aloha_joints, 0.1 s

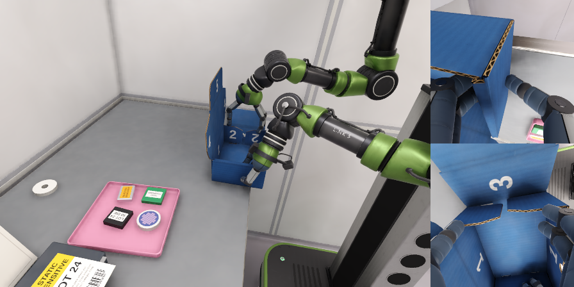R joints -15 -16 119 -16 -65 -156, 419 -158 88, 1 0 -100, -99 12 -1, 94, tips 0 -57 145, 12 55 145, -12 53 147. L joints -36 -15 109 -34 -92 -51, 397 70 39, 37 -24 -90, 10 97 -22, 9, tips 0 11 143, 12 -15 145, -12 -14 145. Torso joints 752. Base. Camera 412 665 512, 11 -84 -53, -98 -17 6
[-0.631, -0.263, 1.899, -0.595, -1.609, -0.886, 0.07, 0.000, 0.011, 0.143, 0.012, -0.015, 0.145, -0.012, -0.014, 0.145, -0.260, -0.276, 2.071, -0.272, -1.134, -2.725, 0.74, 0.000, -0.057, 0.145, 0.012, 0.055, 0.145, -0.012, 0.053, 0.147, 0.752, 0.000, 0.000, 0.000]

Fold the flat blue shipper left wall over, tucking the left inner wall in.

[-0.716, -0.198, 1.830, -0.702, -1.749, -0.829, 0.00, 0.000, 0.001, 0.139, 0.012, -0.009, 0.143, -0.012, -0.003, 0.141, -0.257, -0.280, 2.046, -0.268, -1.116, -2.723, 0.71, 0.000, -0.054, 0.145, 0.012, 0.053, 0.147, -0.012, 0.053, 0.147, 0.751, 0.000, 0.000, 0.000]
